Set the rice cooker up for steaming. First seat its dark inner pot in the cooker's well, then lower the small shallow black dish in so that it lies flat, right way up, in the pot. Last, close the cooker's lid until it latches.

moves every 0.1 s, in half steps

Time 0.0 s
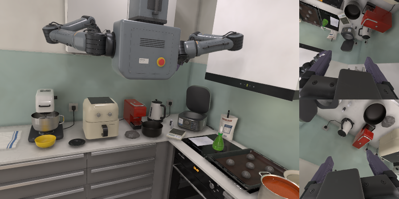C514 R562528658476577559451542424094e627475561 L435512636566567535447508584094e362488546

hold
R493514507501508506500 L493508496500496488500
R480534520501522513500 L482522491501490472500
R468556532500534522500 L472536484501486458500
R461568542503542528500 L465542480500484448500
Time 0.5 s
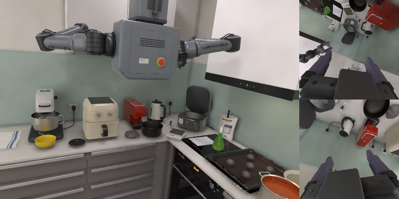C514 R557537663479574563432536436094e627478568 L431517633576550541444521580094e357500537

R458574544504546531500 L460550477497484441500
R457576541505546534500 L454552475494486439500
R457578541503546535500 L451554473489488439500
R461578539503546535500 L447558471485488438500
R462576537503546535500 L445562472481488440500
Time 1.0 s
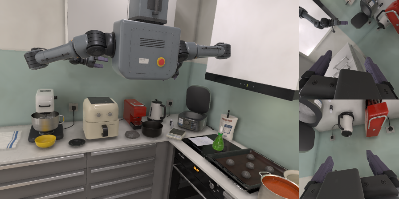C514 R546558675486566573404509473094e623490589 L418532626587507549456558569094e354524514

R462574533503546535500 L441568469477488443500
R462574530504544538500 L438570470471484446500
R465574525504544538500 L437572469469482449500
R469572523501544539500 L437574469466478452500
R469570518501542539500 L438574470465474454500
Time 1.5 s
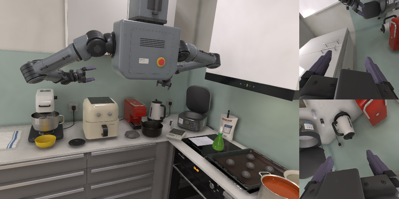C514 R536578682495562579405473515094e614508603 L401552618573483566483589542094e360538496

R473570513501542539500 L438572470467472455500
R473568509501542539500 L440572471469470456500
R475566505501542539500 L442570472469468456500
R478564500501542539500e463552517 L443570471470468455500
R482562495501542539500e465548513 L444568469472466454500
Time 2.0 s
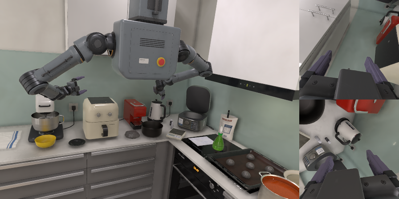C514 R529597684505561579434442548094e604524610 L384571609542481589517598513094e369547479

R482560491499542539500 L446566470477464454460
R485560486497542538500 L447566468480464454460
R486558484499542539500 L448566467481462455460
R490556479499542539500 L449566465484462454500
R493552474498542537460 L452564464485462453500
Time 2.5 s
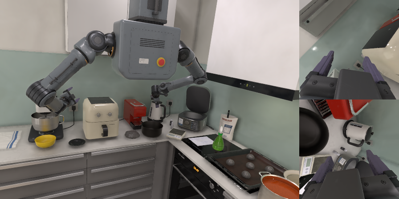C514 R526613679512566574484428567094e596538608 L370589600501488599555583509075e384556466

R494550472496544536460 L452564464488462452460
R495550471497544538460 L454564461492462452472
R500548467498544537500 L458566459495462452500
R501544465496544536460 L459564457496460450500
R500540462496544536472 L460564455496460450500
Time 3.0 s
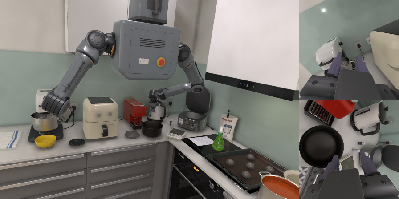C514 R525627670517574565539434565053e592552599 L357607588463503593580551530040e403565461

R503540462496544536500 L464566453498462451500
R505538463499544535500 L466568452501462451500
R506534461499546535500 L469566452501462451500
R508530462497546534500 L473566449499464450500
R508530462497546534500 L477566447499464450500e533506500
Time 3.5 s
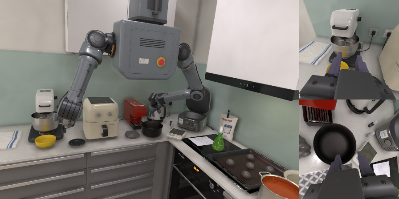C514 R527636660517582555581456539046e590562585 L349626574440527575580512560040e418570462

R510528466499546535500 L481566445497464448500
R511524469501546536500 L483566444495464449500
R511522471501544536500 L487566442492464450500
R512518474502544534500 L490566441492464450500
R511516479502546534500 L494564439489464450500
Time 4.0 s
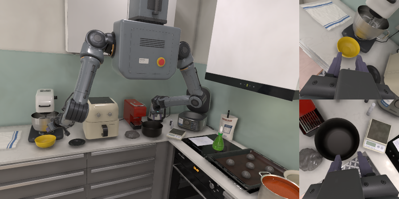C514 R530642651511587549599488499046e587570566 L345644558439561551552482583040e424572463

R511514483501546536500 L497562438484464451500
R511512486501542536500e464520427 L499562438479464455500
R512510489502540534500 L503560440476464459500
R513508491501536529500 L506552447478466467500
R509508494499528523500 L504538457483474475500
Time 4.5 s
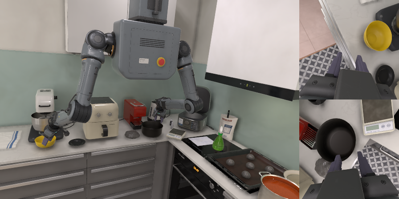C514 R533645648501589546590519462046e576576547 L346660542455587519515486598040e426575469

R507504497499516513500 L503522473488484485500
R503502499500506504500 L500508488494494494500
L500502500
R500498500500500500500
hold
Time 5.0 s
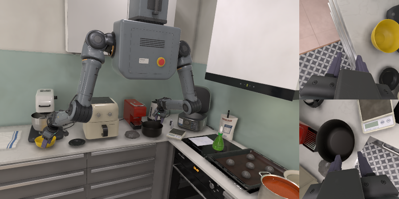C514 R533646648500589546587522457046e573576543 L346662540459590514510489599040e425576472

R500500500
R506512509
R517528522
R525544535
R532556542
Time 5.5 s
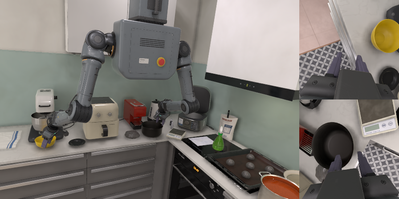C514 R538653654500589546587522457046e571577547 L346662540459590514510489599040e425576472

R532556542
R527550536
R515544529
R508540524
R503536521
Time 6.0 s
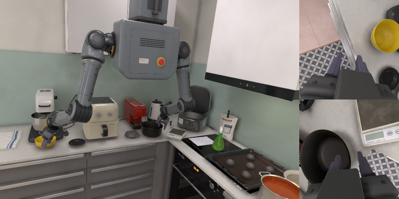C514 R543666662500589546587522457046e567579558 L346662540459590514510489599040e425576472

R501534517
R500524512
hold
hold
R500500500500500500460
R500500500500500500460
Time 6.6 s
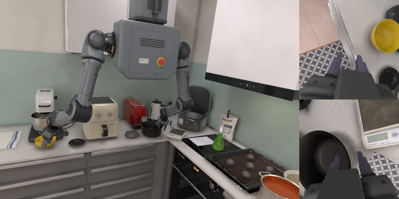C514 R543670665500589546588522457046e565579562 L346662540459590514510489599040e425576472

R500500500500500500460
hold
R500500500500500500463
hold
hold
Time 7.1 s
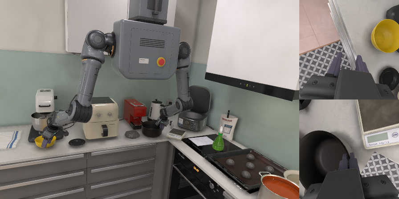C514 R543670665500589545588522457008e565579562 L346662540459590514510489599040e425576472

hold
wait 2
R501472498502502501500
R503444495502504501500
R507418497501506503500e524496466
R508402495501506503500
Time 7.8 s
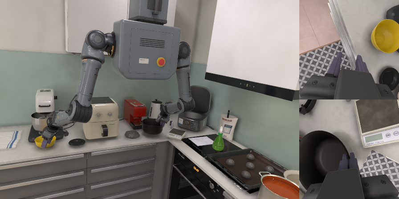C514 R543660663502590545587521455008e568579558 L346662540459590514510489599040e425576472

R513396494503506502500
R517400492503508502500
R525406490502508501500
R529412492502506501500
R526430493503506502500
